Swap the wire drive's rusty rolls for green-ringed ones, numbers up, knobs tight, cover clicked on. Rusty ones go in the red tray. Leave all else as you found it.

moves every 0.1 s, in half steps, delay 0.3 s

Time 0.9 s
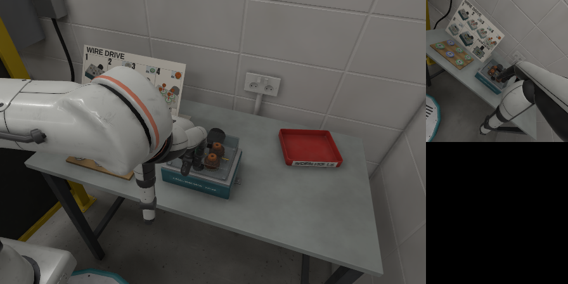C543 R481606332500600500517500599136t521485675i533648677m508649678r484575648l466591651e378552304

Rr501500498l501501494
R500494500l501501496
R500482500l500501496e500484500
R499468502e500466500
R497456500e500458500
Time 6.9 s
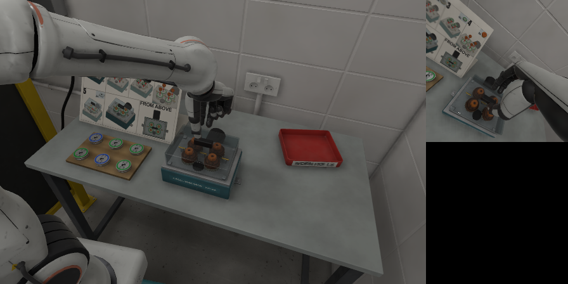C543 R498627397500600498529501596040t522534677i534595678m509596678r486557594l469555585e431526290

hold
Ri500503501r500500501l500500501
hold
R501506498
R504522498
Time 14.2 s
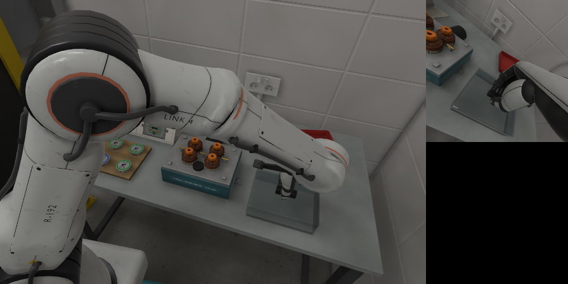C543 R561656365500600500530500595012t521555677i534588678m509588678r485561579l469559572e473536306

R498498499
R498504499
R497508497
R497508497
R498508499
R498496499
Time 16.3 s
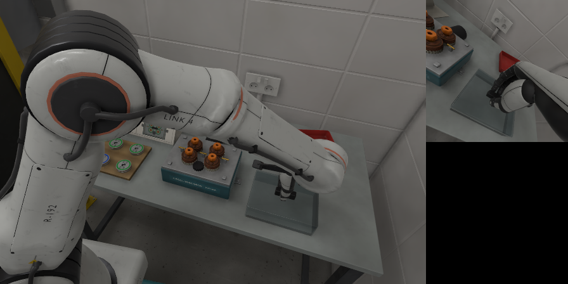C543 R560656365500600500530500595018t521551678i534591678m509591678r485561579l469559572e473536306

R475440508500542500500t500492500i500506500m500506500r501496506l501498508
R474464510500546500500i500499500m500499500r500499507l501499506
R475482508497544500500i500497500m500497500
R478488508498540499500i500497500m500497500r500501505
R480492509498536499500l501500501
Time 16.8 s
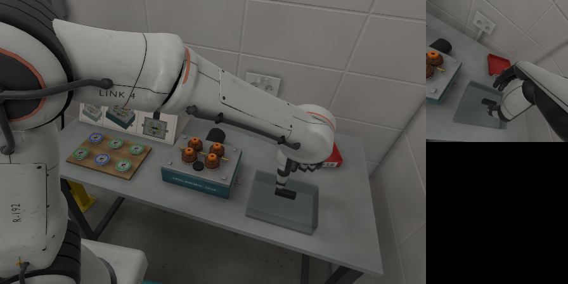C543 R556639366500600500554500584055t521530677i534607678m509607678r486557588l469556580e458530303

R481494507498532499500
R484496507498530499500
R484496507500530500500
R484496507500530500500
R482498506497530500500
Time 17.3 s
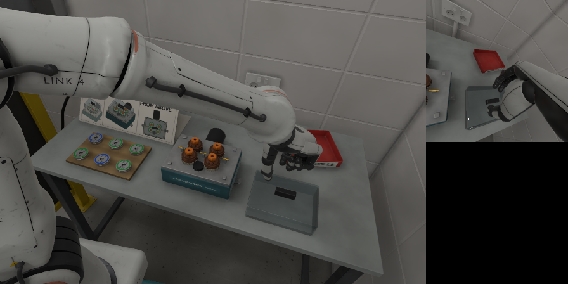C543 R551636368500600500581500559052t521530677i533603678m509604678r486557594l470556584e447527300

R481500507497532500500
R481498510497536500500
R480498509499540502500
R475500511500548500500
R470500511498558499500
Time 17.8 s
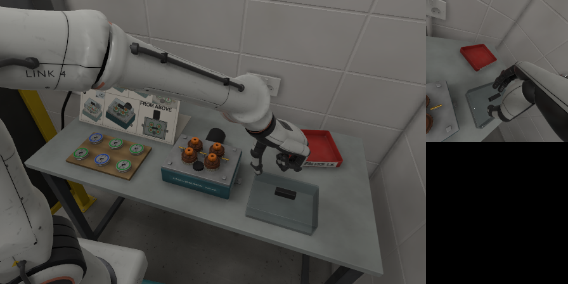C543 R546636370500600500595500532052t521530677i534603678m509603678r486557594l470556584e442527299

R467500514497566500500
R463500516496574502500
R460502516496580502500
R456504518496586502500
R453504519496592502500
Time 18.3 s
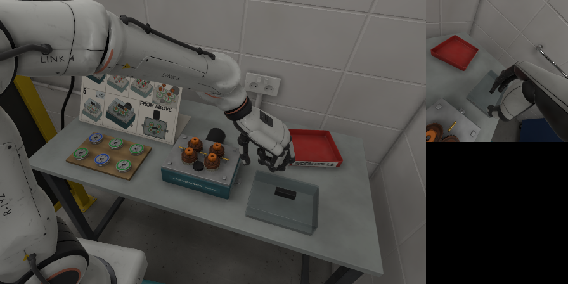C543 R539635374501600502598500479052t521530677i534603678m509603678r486557594l470556584e443527303

R449504520496594502500
R447504521495598503500
R447504521496602505500
R444504524496608505500
R442504522496612505500
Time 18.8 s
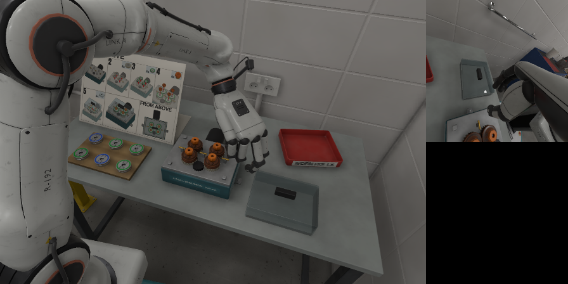C543 R527635379503600500548498412052t521530677i534603678m509603678r486557594l470556584e453533322

R442506522498612506500
R445506522499606507500
R452510517501594508500
R461520512502572507500
R475522508503546505500
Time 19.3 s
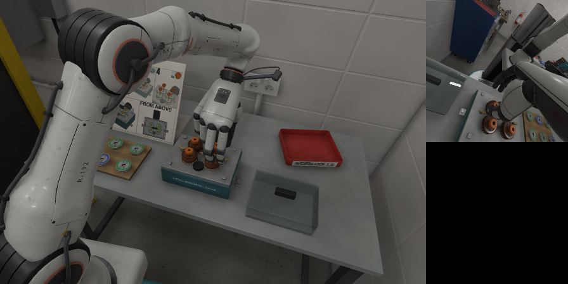C543 R512636385500600495449496414052t521530677i534603678m509603678r486557594l470556584e466544338

R486512504503522505500
hold
hold
hold
hold
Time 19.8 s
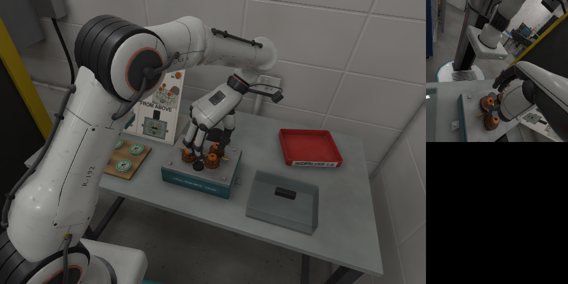C543 R505640388495600496415494448052t521530677i534603678m509603678r486557594l470556584e471546337

hold
R500500497
R501500496
hold
hold
hold
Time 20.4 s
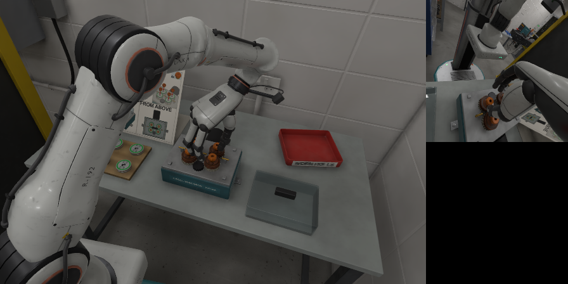C543 R505640388494600497415493448052t521530677i534603678m509603678r486557594l470556584e471546337

R503510503501500498500t500505500i500495500m500495500
R509520505
R506526502t500505500i500495500m500495500
R503524500t500504500i500495500m500495500
R498514499t500502500i500499500m500499500
Rt501512497i499494498m500494498r500500497l500500498
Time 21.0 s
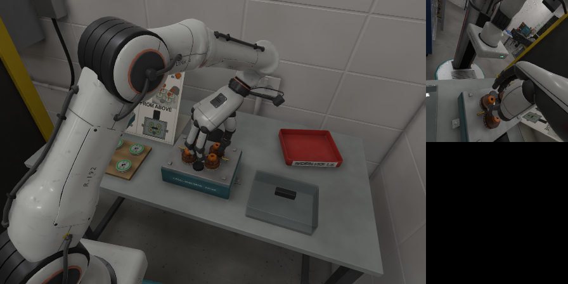C543 R506642388495600497415494448045t521533677i534600678m509600678r486557594l470556584e472547338

Rt500502500i500499500m500499500r499500500l500500501
Rt501510498i500494499m500494499r500500498l500500498
Rt500497501i501501501m500500501r500500502l500500501
Rt500501501i500497501m500496501r500500501
Rt499495501i500498501m500496501
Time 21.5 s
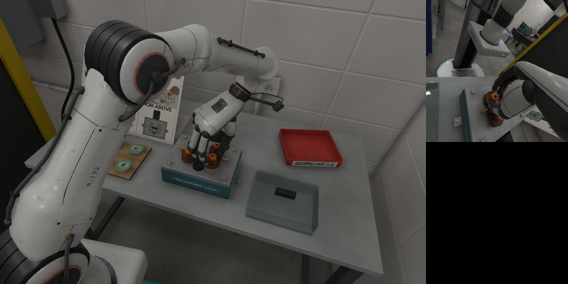C543 R507646389495600497415494448030t522543675i533593677m509594677r486557592l470556583e473548339

Ri500495500m500495500
Ri500494500m500494500
Rt500499500i500494500m500495500
Ri500494500m500495500
Ri500494499m500498499
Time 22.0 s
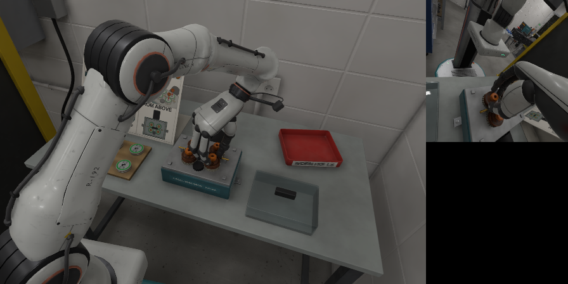C543 R507646389495600497415494448028t521539677i534589678m509588678r486557594l469556584e473548339

Rt501505499i500497499m500497499r500500499
Rt501513497i499494498m500494497r500501496l501500497
Rt502521494i498491496m499490495r500500496l501501496
Rt502522494i498488496m499489495r500500496
R501498498500492500500t502521494i498487496m499488495r500500496l501501496
R500496497500456500500r500500496
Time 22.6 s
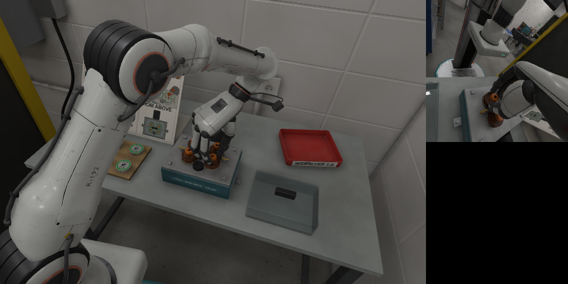C543 R507646388495600497415494448019t522543676i534584678m509584678r486557593l469556584e473548339

R498498499501418498500r500501496l501501497
R497498500500398497500r500501496l500501497
R497498500497394497500r500501496l500501497
R498498499497392497500
R498498499498392499500r500501497l500501497
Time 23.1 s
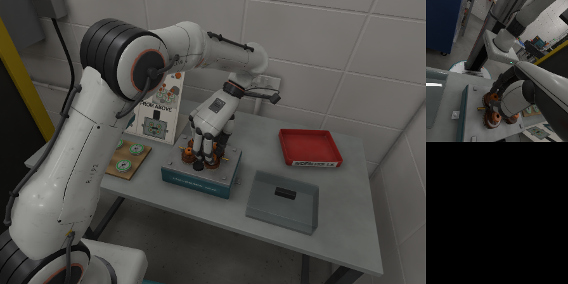C543 R507646388496600497436495423016t522545675i535582678m508582677r486557586l470557578e469548341

R498496499498390499500
R498496499498392499500r499502498l500501498
R497496497500392497500
R497496497501392498500
R497496497501392498500t501521493r500502499
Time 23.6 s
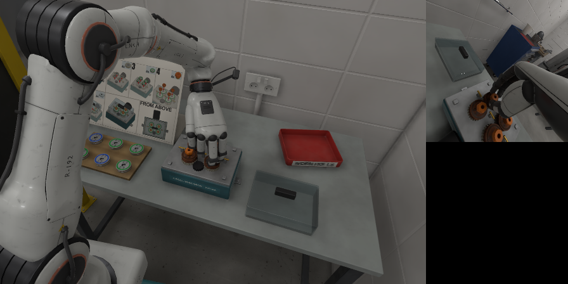C543 R507646388501600495532495406016t522545676i535582678m508582677r486559581l469559573e453539336

R497496497501398498500
R497496497501404498500
R497498497501412498500
R495498496503420500500
R497496495503428500500
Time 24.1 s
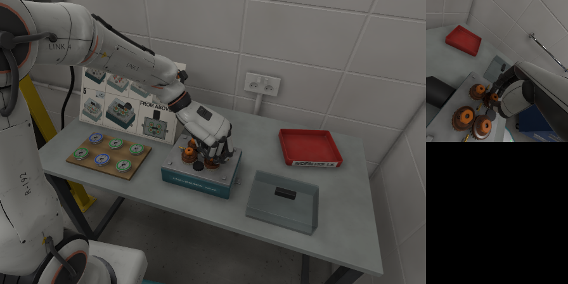C543 R507646388506600498597494478016t522545676i535582678m508582677r486561580l469559573e441528310

R497498495502436501500
R497498497502448501500
R497498497504460501500
R498498496503470500500
R498498496502476501500
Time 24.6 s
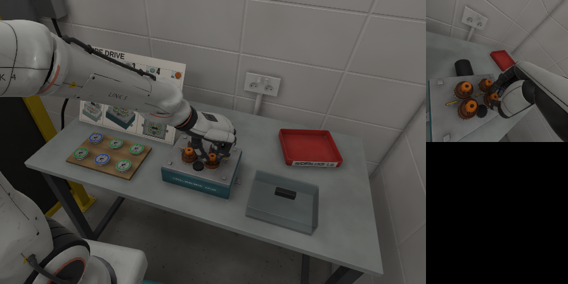C543 R507646388505600502587494549016t522546675i535583678m508583678r486561580l469559572e434526293

R497498497502480501500t501519494i496487495
R497498497502484501500
R498498496502484501500
R498498496500484500500
R498498496500484500500
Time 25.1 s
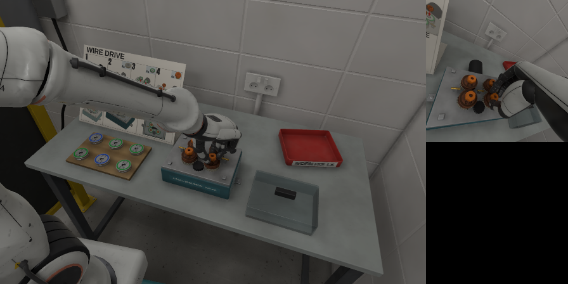C543 R507646388505600504569494572016t522546675i534583678m508583678r486561580l469559572e432526291

R498498496502484501500
R498498496502482501500
R498498496499478502500
R500498497499478502500
R500498497502486501500
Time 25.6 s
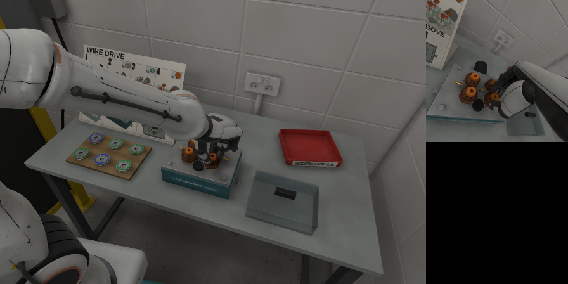C543 R507646388504600505557494582016t522546675i533583678m508583678r486561580l469559572e433526291

hold
hold
Rt500519494
Rt500515496i498489496m500491496
R500496497500502500500t500505499i499496499m500497499
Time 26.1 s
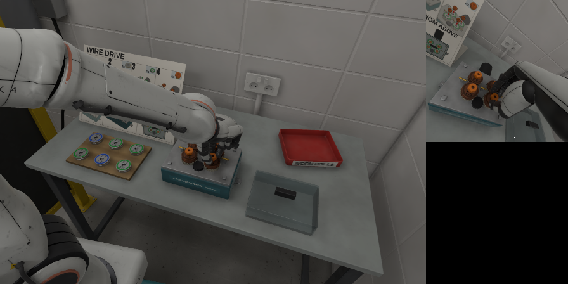C543 R507646389503600506544494590016t522545675i533583678m508582678r486561580l469559572e434526293

R498494496500506500500t500499500i500501500m500501500
R498492496500512500500t500499500i500502500
R500492497500518500500t500498500i500502500m500501500
R500492497500520500500t500498500m500501499
R498494499500520500500t500497500i500503500m500503499
